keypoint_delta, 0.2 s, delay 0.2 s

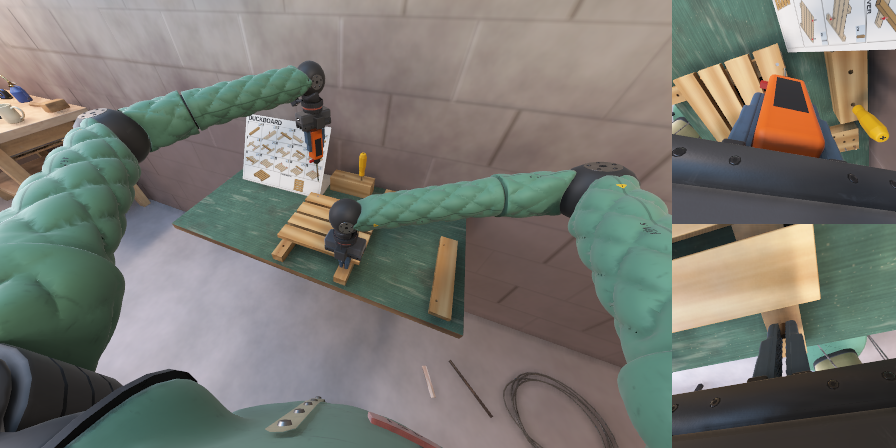R 27 596 403, 1 100 -1, 92 -1 -39, 6. L -74 384 765, 1 100 0, 80 -1 60, 42. Base. Head 11 45. Camera 648, 0 72 70, 100 0 0

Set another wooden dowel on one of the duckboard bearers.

R499501500487499506515499495 L500500501492500494508499506 B500500500 E500500
